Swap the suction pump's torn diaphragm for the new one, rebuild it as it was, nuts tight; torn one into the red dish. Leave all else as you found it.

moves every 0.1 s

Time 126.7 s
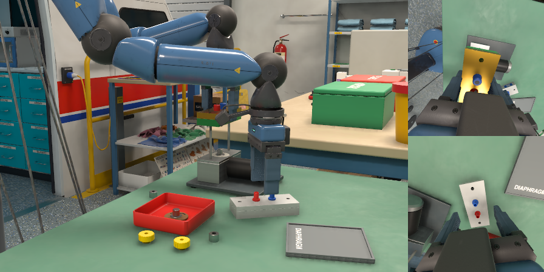C512 R531575477500600500519500402080e453501480 L510549530500600500589500454058e440500567

L499500500
L499501500
L499501500
L499500500
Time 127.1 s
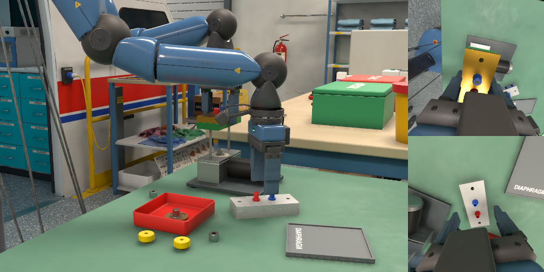C512 R531575477500600500519500402080e453501480 L510551530500600500589500454058e439500567

L499500500
L499500500
L499500500
hold
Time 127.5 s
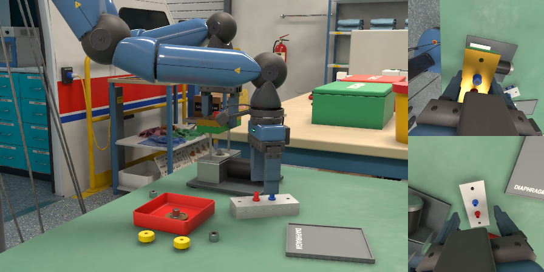C512 R531575477500600500519500402080e453501480 L510553530500600500589500454058e439501567

hold
L499496500
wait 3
R499509500 L499504500
R500520499 L499513500
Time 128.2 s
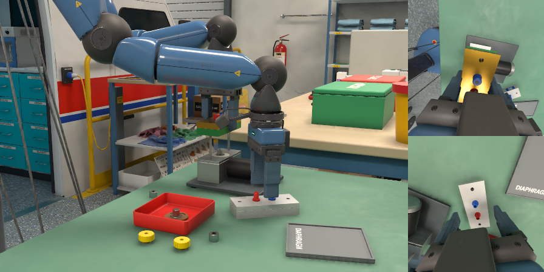C512 R531578477500600500519500402080e453500480 L510556530500600500589500454058e439501567

R500525499 L499519500
R500524500 L499520500
R499517500 L499519500
R498508500500500499467 L499517500
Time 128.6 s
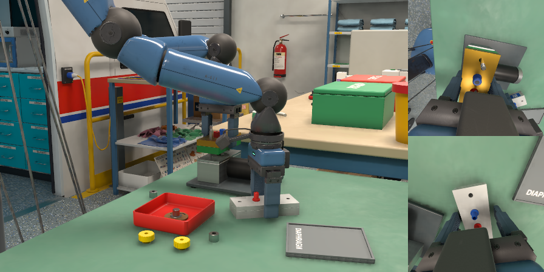C512 R532587477500600500519500402080e457498479 L510566530500600500589500454058e439501567

R499501500 L499511500
L499507500500500499522
hold
hold
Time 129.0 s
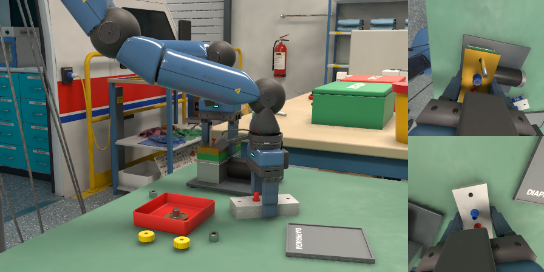C512 R531587477501600500519500402058e457498479 L510569530500600500589500454063e440500567

R500500500
hold
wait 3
L500500500
hold
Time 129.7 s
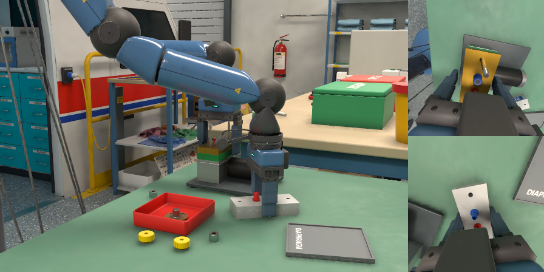C512 R531587477501600500519500402058e457498479 L510569530500600500589500454080e439500567

R501501500
hold
R501501501
hold
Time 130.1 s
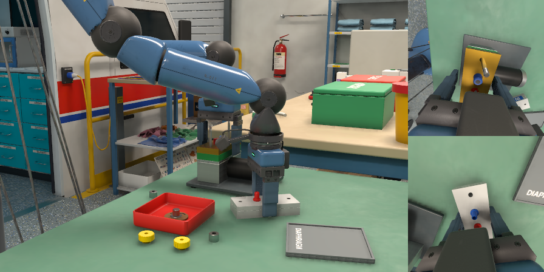C512 R532587477501600500519500402058e458497479 L510569530500600500589500454080e439500567

hold
R500490502500499500500 L500490501
R498477505500497500500 L499478502
R494464514500493500500 L496466507500503500500
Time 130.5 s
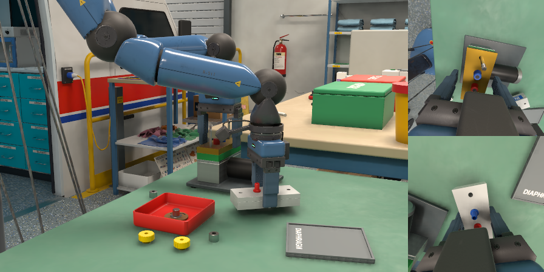C512 R531581479500600500522500402058e455499480 L510563531500600500589500454080e439501567

R489457523500489500500 L492458513500505500500
R487456530500486500500 L487459522500508500500
R486460534500484500500 L484464530500511500500
R485463536500482500500 L482472535501513499500
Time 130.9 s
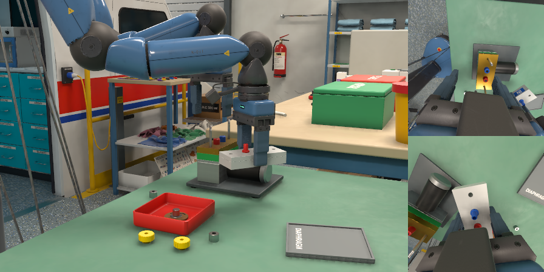C512 R525563492501600500543500410058e446504484 L504546541502600500581499442080e433505572

R485465537500482501500 L482478538501514498514
R485468538500482501500 L481484540500515496500
R485470539500481500500 L481488540499516494500
R484473539500481500500 L479493542500516494500
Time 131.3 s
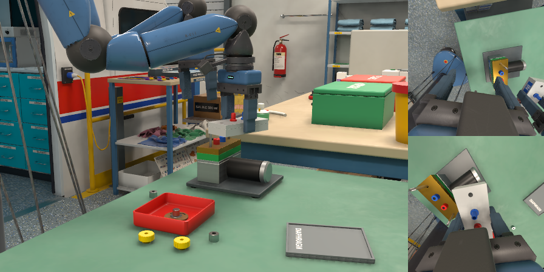C512 R519549509501600500567500426058e442505489 L496539559509600498565493424094e421510581

R484476538500481500500 L478497544502516496500
R485481538500481500500 L478502544503516499500
R486487537500482500500 L478508542503516501500
R488499531500485501500 L480517536503514505500
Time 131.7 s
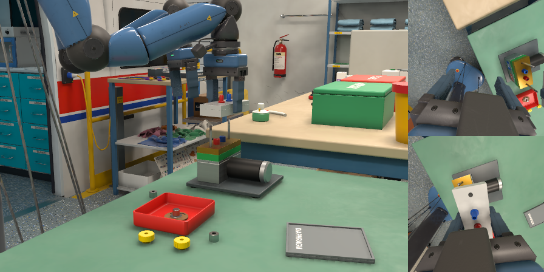C512 R512542525501600500585499447058e441505495 L486541578509600499545495411094e408513587

R491509524500488501500 L484523529502510508500
R495511513501493500500 L491516516501506505500
R498508503 L497505504501502502500
R499504499
